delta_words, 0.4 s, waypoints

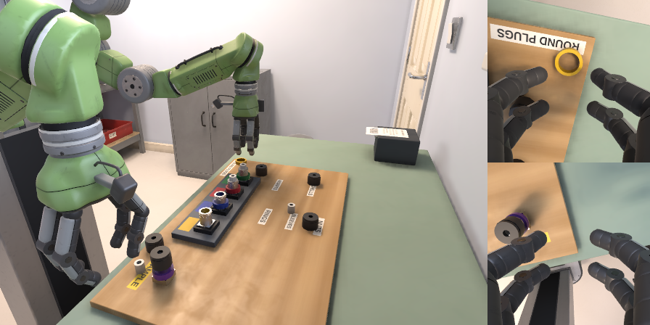R -186 266 314, 0 100 0, -56 0 -83, 40, tips 18 -28 147, 18 28 147, -18 28 147, -18 -28 146. L 2 310 813, 0 100 0, 21 0 98, 40, tips 18 28 147, 18 -28 147, -18 -28 147, -18 27 146. Base. Camera 374, -1 40 91, 100 2 0

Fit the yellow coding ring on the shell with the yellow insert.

R right 0 close 1t500500500i500500500m500500500r500500500 L left 1 down 38 open 1t500500500i500500500m500501500r500501500 B500500500
